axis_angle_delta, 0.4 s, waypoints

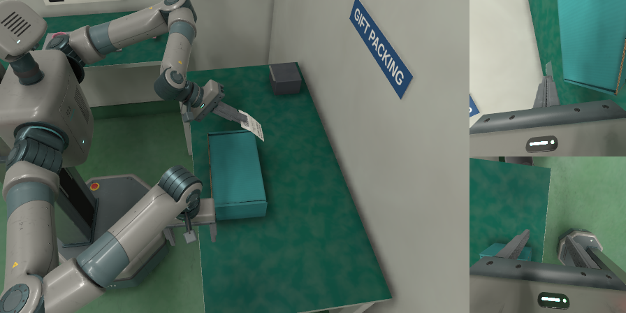R 476 -453 136, 0 0 -100, -100 3 0, 96. L 654 -100 203, 79 -1 -62, -62 1 -79, 0. Base. Camera 542 -828 977, 7 60 -80, 99 -12 0

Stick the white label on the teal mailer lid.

right position: 0.0 0.0 0.0; rotation: -0.05 -1.00 -0.01 0.8
left position: -4.6 -9.3 -1.2; rotation: -0.17 -0.44 -0.88 0.8; gripper: 0.0
base: 0.0 0.0 0.0
